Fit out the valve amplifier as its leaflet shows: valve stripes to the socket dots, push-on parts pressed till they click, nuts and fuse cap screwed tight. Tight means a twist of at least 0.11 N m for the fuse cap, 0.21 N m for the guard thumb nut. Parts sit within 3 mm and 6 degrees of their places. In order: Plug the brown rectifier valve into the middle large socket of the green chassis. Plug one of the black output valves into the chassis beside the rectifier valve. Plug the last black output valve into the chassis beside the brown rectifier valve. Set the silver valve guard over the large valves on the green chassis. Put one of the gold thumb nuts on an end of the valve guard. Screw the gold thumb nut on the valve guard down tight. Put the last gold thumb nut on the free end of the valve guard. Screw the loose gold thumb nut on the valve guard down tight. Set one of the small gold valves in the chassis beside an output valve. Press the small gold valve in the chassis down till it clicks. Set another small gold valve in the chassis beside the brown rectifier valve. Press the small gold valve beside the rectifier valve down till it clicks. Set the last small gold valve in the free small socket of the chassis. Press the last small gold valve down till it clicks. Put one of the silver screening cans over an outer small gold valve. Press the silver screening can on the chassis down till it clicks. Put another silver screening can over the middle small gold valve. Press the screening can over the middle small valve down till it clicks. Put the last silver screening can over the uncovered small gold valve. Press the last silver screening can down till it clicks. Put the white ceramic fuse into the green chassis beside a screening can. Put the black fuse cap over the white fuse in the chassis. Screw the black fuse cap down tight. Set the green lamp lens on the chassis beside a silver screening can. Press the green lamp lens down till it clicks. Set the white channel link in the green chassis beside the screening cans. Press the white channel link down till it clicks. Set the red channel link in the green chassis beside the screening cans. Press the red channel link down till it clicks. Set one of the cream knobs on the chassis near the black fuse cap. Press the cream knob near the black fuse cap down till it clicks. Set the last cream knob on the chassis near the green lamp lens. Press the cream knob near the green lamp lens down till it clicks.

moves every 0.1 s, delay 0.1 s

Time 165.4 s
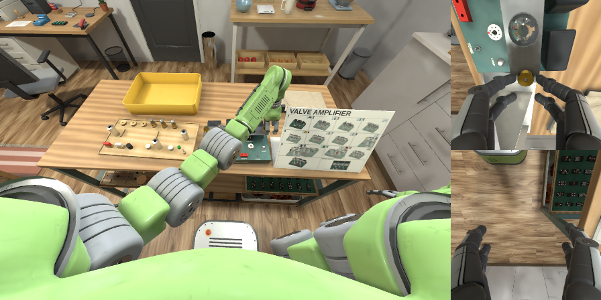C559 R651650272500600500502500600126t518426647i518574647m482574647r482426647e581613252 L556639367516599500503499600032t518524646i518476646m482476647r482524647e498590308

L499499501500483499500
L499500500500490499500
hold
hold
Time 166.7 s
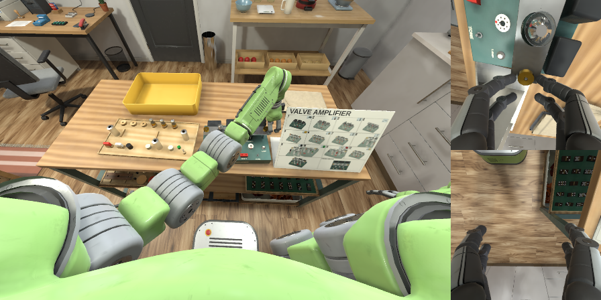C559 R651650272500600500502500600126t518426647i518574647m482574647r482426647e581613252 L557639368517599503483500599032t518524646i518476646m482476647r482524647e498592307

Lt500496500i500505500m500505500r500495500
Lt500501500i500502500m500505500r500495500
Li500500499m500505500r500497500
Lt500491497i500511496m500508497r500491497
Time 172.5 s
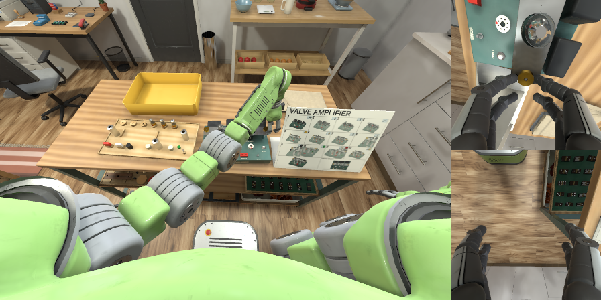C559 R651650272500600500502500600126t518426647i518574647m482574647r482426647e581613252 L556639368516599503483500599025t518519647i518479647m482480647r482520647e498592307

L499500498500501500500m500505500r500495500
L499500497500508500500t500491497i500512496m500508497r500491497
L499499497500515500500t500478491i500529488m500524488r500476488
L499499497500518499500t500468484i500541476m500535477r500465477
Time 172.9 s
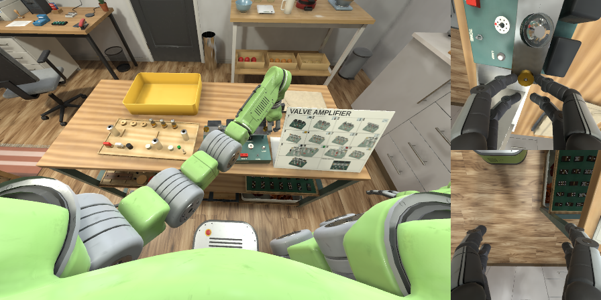C559 R652650272500600500502500600126t518426647i518574647m482574647r482426647e581613252 L556639368516599502488500599025t519520647i518479647m482486646r482514646e498592307

L499499496500518499500i500541476m500529481r500471481
L499498496500518500500t500471486i500539479m500523486r500477486
L499498496500519500500t499475488i500534483m500519490r500481490
L498498496500519500500t499482493i500525490m500511496r500489496
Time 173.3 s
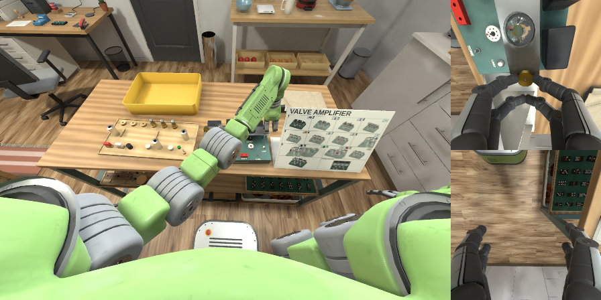C559 R652650272500600500502500600126t518426647i518574647m482574647r482426647e581613252 L556639366517599497515500599020t519517646i518481646m482495641r482505641e498590308

L498499496500518500500t499484494i500523491m500509497r500491497
L498499496500518500500t499482493i500525490m500511495r500489495
L497499496500519500500t499481492i500527488m500513493r500487493
L497499496500519500500t499480491i500528487m500514492r500486492
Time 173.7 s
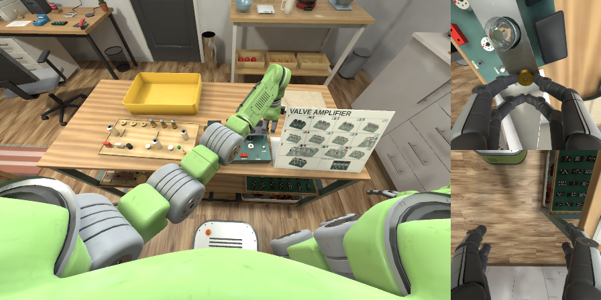C559 R651650272500600500502500600126t518426647i518574647m482574647r482426647e581613252 L556639365515599493542500591020t520517647i518481647m482494643r482505643e499586309

L497499497500518500500i501527488m500513493r500487493
L498499497500511500500t498481492m500512494r500488494
Li501526489m500511494
L501499497500501500500i501525489r500489494
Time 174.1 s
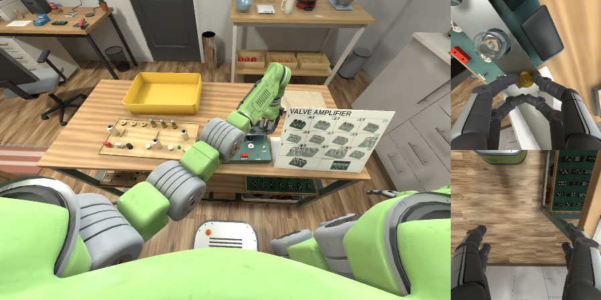C559 R652650272500600500502500600126t518426647i518574647m482574647r482426647e581613252 L555639365513599489561500579019t520517646i518482646m482494642r482505643e500583310

Lt499483493i501524490m500510495
Li501524490r500490495
Lt499487495i501518493m500508496r500493496
Lt500496499i500506498m500503499r500497499
Lt500501500i500499500m500499500r500501500
Lt500501500i500499500
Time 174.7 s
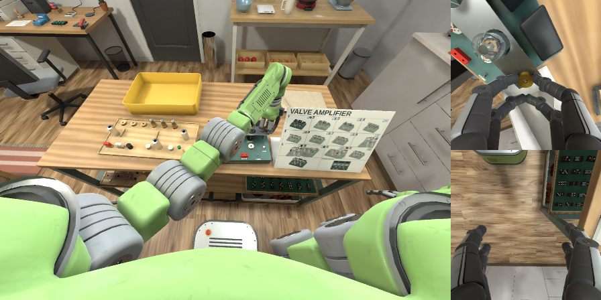C559 R652650272500600500502500600126t518426647i518574647m482574647r482426647e582613252 L555639365513599489562500578020t519517647i518481647m482494642r482506643e500583310

L500499497t499502500i500499500m500498500r500502500
Lt499502500i500499500m500498500r500502500
Lt499505500i500495500m500492501r500508501
Lt499506499i500494499m500488502r500512502
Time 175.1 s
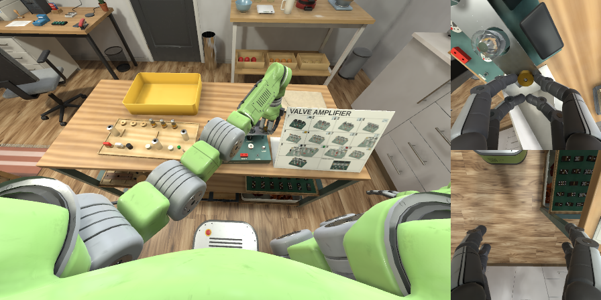C559 R652650272500600500502500600126t518426647i518574647m482574647r482426647e581613252 L556639365513599489562501578026t519520647i518478647m482492643r482508643e500583310

Lm500488503r500513503
Lt500501500i500499500m500491503
Li500502500m500494502r500506502
hold
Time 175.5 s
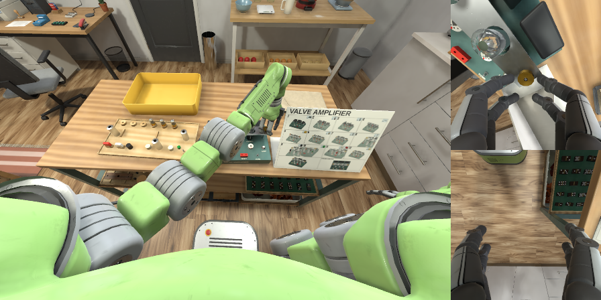C559 R651650272500600500502500600126t518426647i518574647m482574647r482426647e581613252 L556639365513599489562501578037t518526646i518473646m482480646r482520646e500583310

L499499498500499500500
L499499499500492500500r500501500
L499499500501485500500i500501500m500499500r500501500
L499499501501482500500
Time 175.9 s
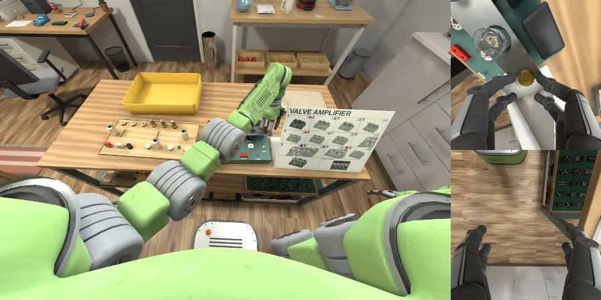C559 R651650272500600500502500600126t518426647i518574647m482574647r482426647e581613252 L556639365513599490558501581033t519524647i518475646m482477647r482523647e500584310

L499499501500482501500
L499499501500482501500
L500498501501482500500
L500499501501481500500
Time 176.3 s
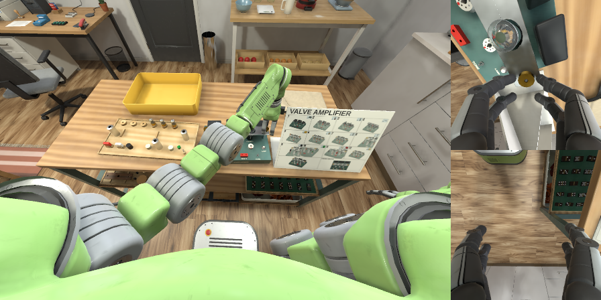C559 R651650272500600500502500600126t518426647i518574647m482574647r482426647e581613252 L556639366514599494534501594033t519524647i518476646m482476647r482524647e499587309

L499500501500482500500
L499499501500482499500
L499499501500482499500
L499499501500482499500
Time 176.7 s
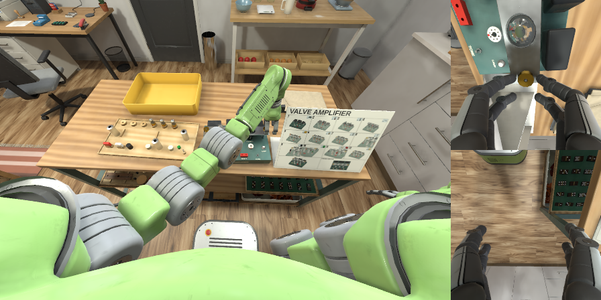C559 R651650272500600500502500600126t518426647i518574647m482574647r482426647e581613252 L556639367516599499507500600032t519524647i518476646m482476647r482524647e499590308

L500499501500483499500
L500499500500489499500
hold
hold
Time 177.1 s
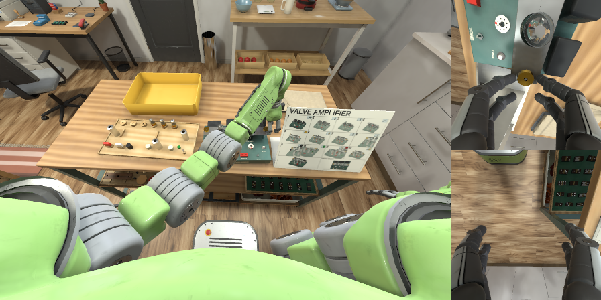C559 R651650272500600500502500600126t518426647i518574647m482574647r482426647e581613252 L557639368517599502484500599032t519524647i518476646m482476647r482524647e498593307

Lt500497500i500502500m500503500r500497500
L498500498501500500500t500494500i500508500m500508500r500495500
Li500510500m500505500r500495500
Lt500494500i500504500m500505500r500495500
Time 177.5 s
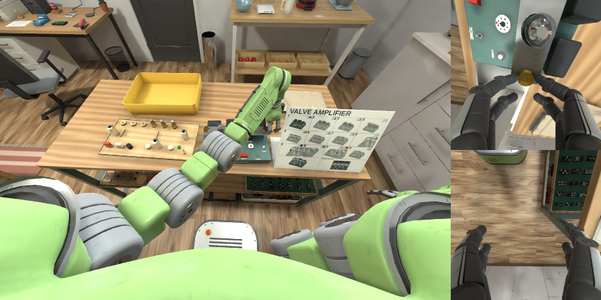C559 R651650272500600500502500600126t518426647i518574647m482574647r482426647e581613252 L556639368517599503483500599026t519521647i518479647m482480647r482521647e498593307

Lt500499500i500499500m500505500r500495500
L499499499500502500500r500495500
L499499498500508500500t500486495i500520493m500516494r500484494
L499499497500515500500t500475489i500536483m500529484r500471484
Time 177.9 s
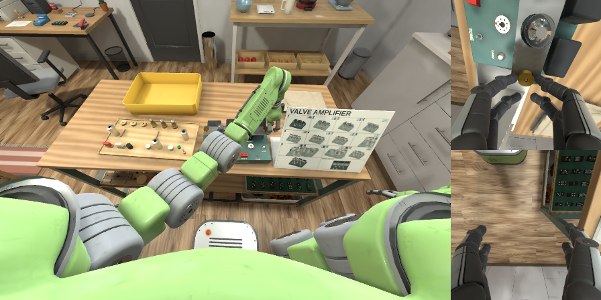C559 R652650272500600500502500600126t518426647i518574647m482574647r482426647e581613252 L556639368517599503486500599026t519520647i518479647m482485647r482515647e498593307

L499499497500518500500t500470484i500542476m500534478r500466478
L500499496500518500500t499473486i500537480m500522486r500478486
L500499496500519500500t499474488i500536482m500520489r500480489
L500498496500519500500t499476489i500534483m500519490r500481490
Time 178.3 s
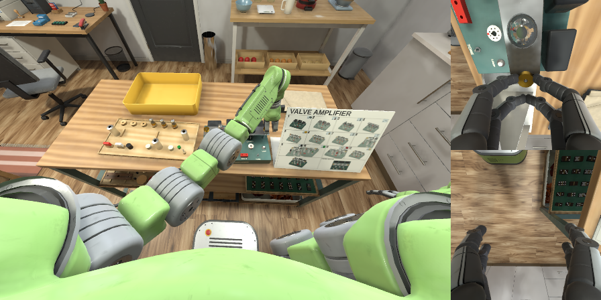C559 R652650272500600500502500600126t518426647i518574647m482574647r482426647e581613252 L556639367516599498512500599020t519518646i518482646m482495642r482505642e499591308

L499498496500519500500m500518490r500482490
L498499496500519500500t499477490i500533484r500482491
L497499496500519500500t499478491i500532485m500516491r500483491
L497499496500518500500t499479491i500531485r500484492
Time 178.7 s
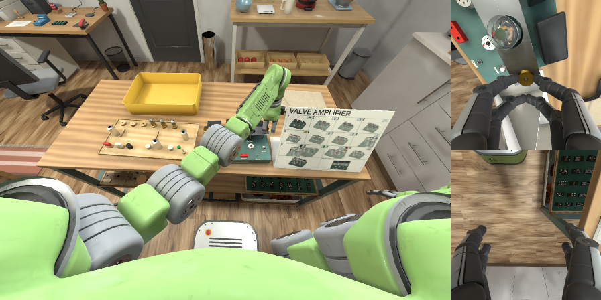C559 R651650272500600500502500600126t518426647i518574647m482574647r482426647e581613252 L556639365515599494539500592020t520517646i518482647m482495642r482506642e499588309

L497499497500518500500i501530486m500515492r500485492
L498499497500518500500t498480492m500514493r500486493
L498499497500512500500t498481492i501529487m500513493r500487493
Li501528487
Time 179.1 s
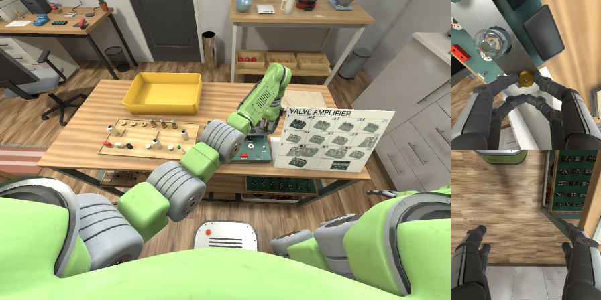C559 R652650272500600500502500600126t518426647i518574647m482574647r482426647e581613252 L555639365513599490561500579019t520517646i518482647m482495642r482506642e500584310

Lt499483493i501526488m500512494r500488494
Lt499484493i501525489m500511495r500489495
Lt499488495i501519492m500508496r500492496
Lt500496499i500507498m500503499r500497499
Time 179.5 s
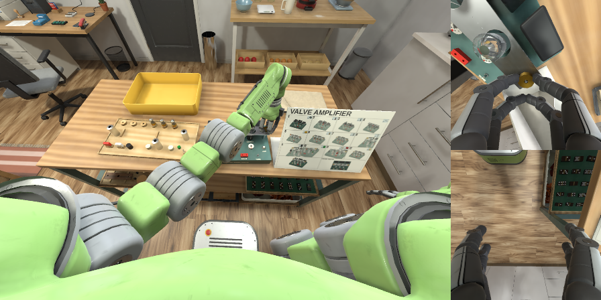C559 R652650272500600500502500600126t518426647i518574647m482574647r482426647e582613252 L555639365512599490562500578019t520517647i518482647m482495643r482506643e500584310

Lt500501500i500499500m500500499r500501500
Lt500501500i500499500m500499500r500501500
Lt499501500i500499500m500498500r500502500
Lt499501500i500498500m500498500r500502500
Lt499505500i500495500m500492501r500508501
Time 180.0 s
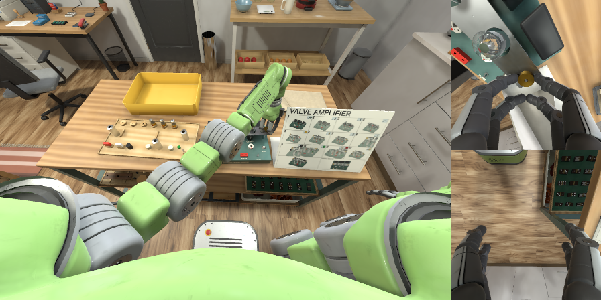C559 R652650272500600500502500600126t518426647i518574647m482574647r482426647e581613252 L555639364513599490562500578024t520520647i518480647m482493643r482508643e500584310

Lt499509499i500492499m500486502r500514502
Li500494499m500485503r500514503
Lt499503499i500498499m500488502r500511502
Lt500499500m500493502
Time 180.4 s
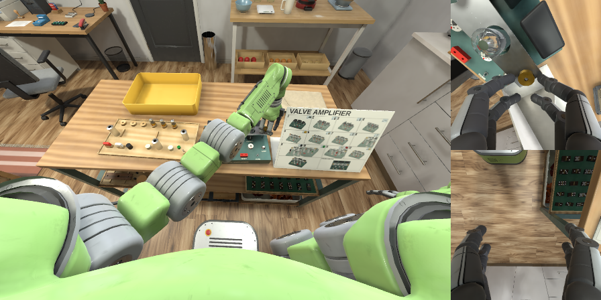C559 R651650272500600500502500600126t518426647i518574647m482574647r482426647e581613252 L556639364513599490562500578038t519528646i518473647m482481645r482519645e500584310

Li500501500r500504501
hold
Lt500499500m500499500
hold
L499497499
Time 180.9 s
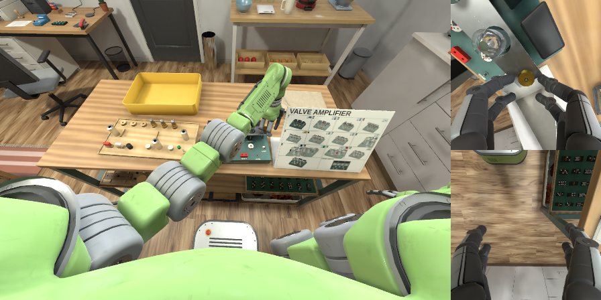C559 R651650272500600500502500600126t518426647i518574647m482574647r482426647e581613252 L556639364513599490562500578037t519526646i518474646m482474647r482526647e500584310

L499493499
L498488499
L498484498
L498480498
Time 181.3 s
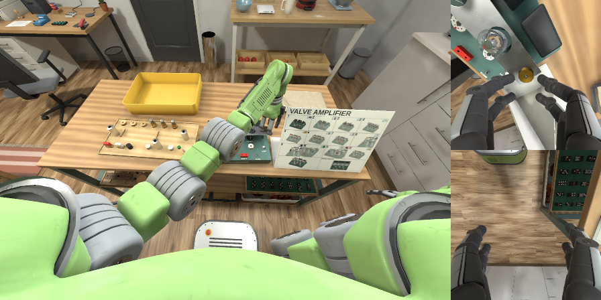C559 R651650272500600500502500600126t518426647i518574647m482574647r482426647e581613252 L556636364513599490562500578037t519526646i518474646m482474646r482526647e500583310

L496478499500499500500
L481478502500494500500
L464481505500489501500
L452486507500485502500
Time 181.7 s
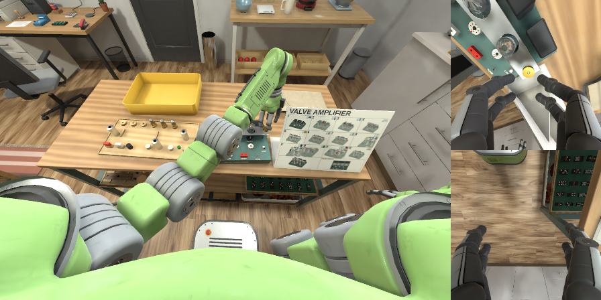C559 R651650272500600500502500600126t518426647i518574647m482574647r482426647e581613252 L550627365513599491557500582037t519526646i518474646m482474646r482526647e498580310

L446490508500482503500
L444494508499481503500
L445495508499482503500
L445496508500482502500
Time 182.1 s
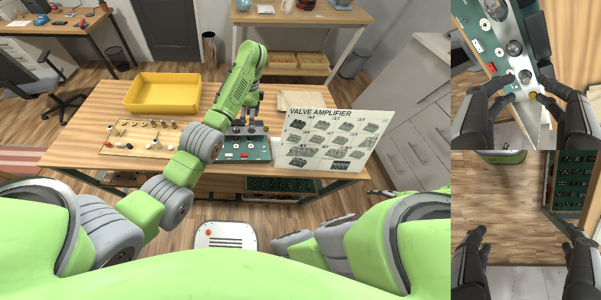C559 R652650272500600500502500600126t518426647i518574647m482574647r482426647e582613252 L528623370513599495534501594037t519526646i518474646m482474646r482526647e486584309

L445497508500482502500
L444497508500482502500
L444497509500481502500
L444498509500481502500
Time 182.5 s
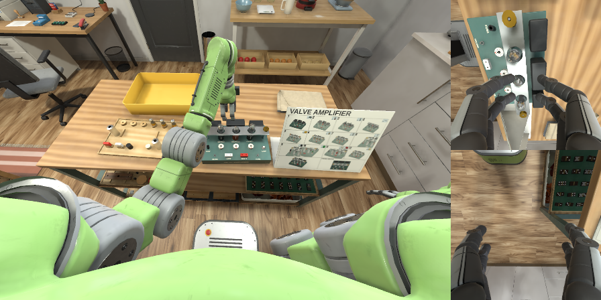C559 R652650272500600500502500600126t518426647i518574647m482574647r482426647e582613252 L505622374512599499507500600037t519526646i518474646m482474646r482526647e474586307

L444499509500482502500
L445499508500482501500
L445499508500482501500
L445500508501482501500
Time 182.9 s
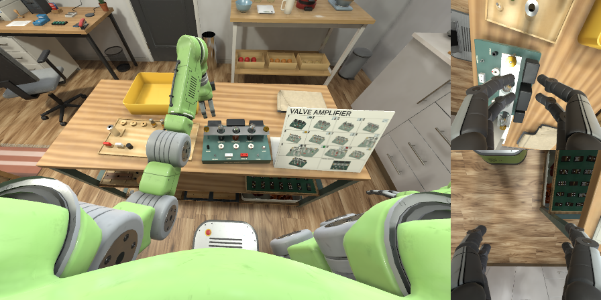C559 R652650272500600500502500600126t518426647i518574647m482574647r482426647e582613252 L482621379510599502480500598037t519526646i518474646m482474646r482526647e464588307

L445501508501481501500
L445501508501481500500
L446501509501482500500
L446504508501482500500
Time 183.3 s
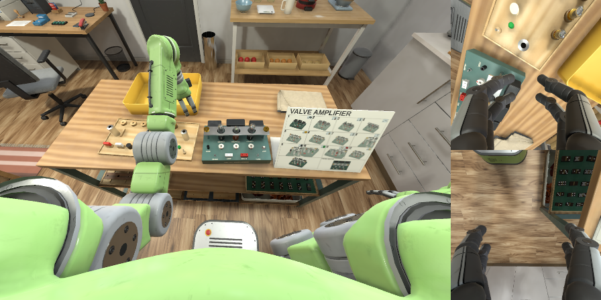C559 R652650272500600500502500600126t518426647i518574647m482574647r482426647e582613252 L458622383509599506453499588037t519526646i518474646m482474646r482526647e453589308

L446505508502482500500
L446507508502482500500
L446508508502482499500
L447511508502482499500
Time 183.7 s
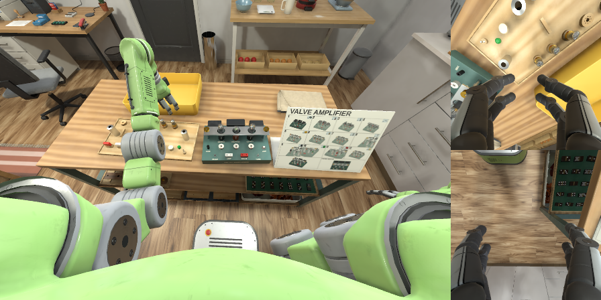C559 R652650272500600500502500600126t518426647i518574647m482574647r482426647e582613252 L435625388508599510431498572037t519526646i518474646m482474646r482526647e443592311

L447513508502482499500
L448516508502483499500
L450519508502484499500
L456523507502485499500
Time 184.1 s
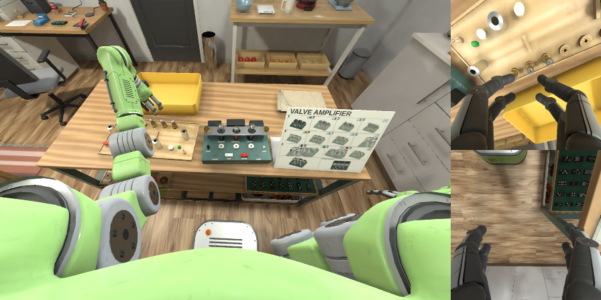C559 R652650272500600500502500600126t518426647i518574647m482574647r482426647e582613252 L412631392507599513415499552037t519526646i518474646m482474646r482526647e432595314

L463528505502487499500
L473532503502491500500
L483532502502494500500
L493521501
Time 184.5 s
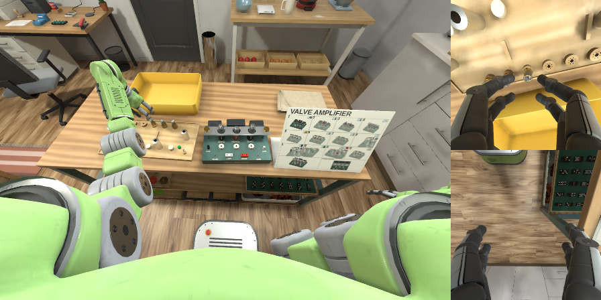C559 R652650272500600500502500600126t518426647i518574647m482574647r482426647e582613252 L398644395507599516407500537037t519526646i518474646m482474646r482526647e424597315

L499507500501499501500
hold
hold
hold
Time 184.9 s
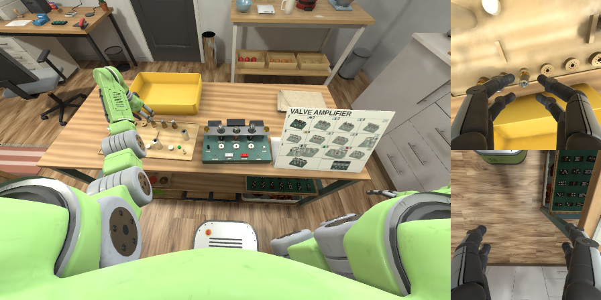C559 R652650272500600500502500600126t518426647i518574647m482574647r482426647e582613252 L397648395506598517406500535037t519526646i518474646m482474646r482526647e424599315

hold
hold
L501499500
hold
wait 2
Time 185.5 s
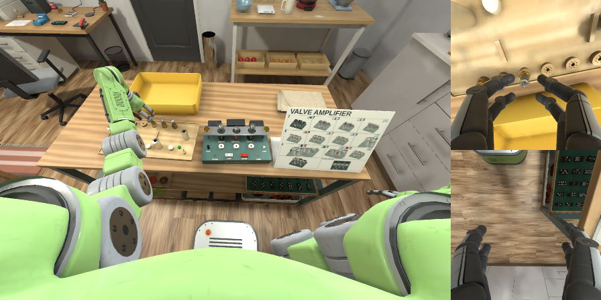C559 R652650272500600500502500600126t518426647i518574647m482574647r482426647e582613252 L397647395506598517406499535037t519526646i518474646m482474646r482526647e424599315

L500505498t500498499i500503499m500503499r500497499
L501511497t500495499i500508498m500508498r500491498
L501514497500499500500t500499500i500502500m500502500r500497500
L501513497t500496500i500506499m500506499r500494499
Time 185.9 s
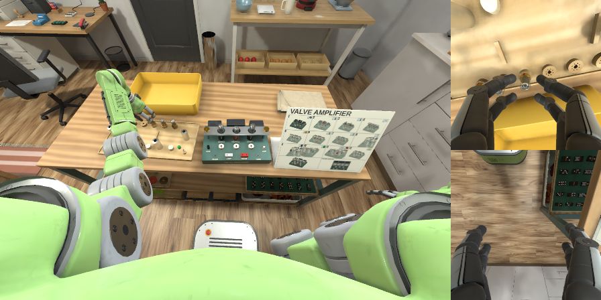C559 R652650272500600500502500600126t518426647i518574647m482574647r482426647e582613252 L397651395506598517406499535030t519523646i518478645m482478645r482521646e424601314

L501515498t500502501i500496501m500496501r500505501
L500515498i500497501
L500511499r500505501
L500507499500500500500
